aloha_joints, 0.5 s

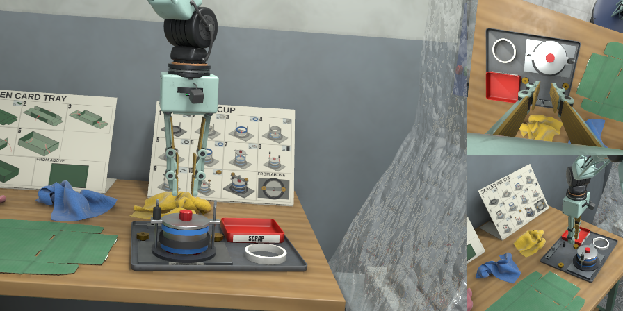R joints 37 46 88 0 45 -45, 732 -522 140, 2 -2 -100, -15 99 -2, 30. Torso joints 143. Camera -554 -596 451, 98 -2 -18, -1 -100 7
[0.639, 0.799, 1.537, -0.004, 0.784, -0.790, 0.17, 0.143]

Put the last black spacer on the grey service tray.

[0.655, 0.674, 1.757, -0.006, 0.713, -0.804, 0.17, 0.143]
